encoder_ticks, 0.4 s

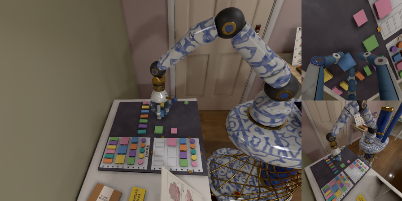R joints 12 38 1 95 14 49 -47, 551 -43 50, 1 20 -98, 89 44 10, 41, tips 0 -30 146, 22 13 146, -26 16 146. Torso joints 519. Base. Camera 473 565 715, 14 -72 -68, -99 -9 -11
2180,2480,2061,3135,2210,2602,1514,41,0,-30,146,22,13,146,-26,16,146,519,0,0,2048

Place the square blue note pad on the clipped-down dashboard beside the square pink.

2079,2427,2082,3227,2209,2542,1605,38,0,-28,147,22,13,146,-24,14,146,519,0,0,2048
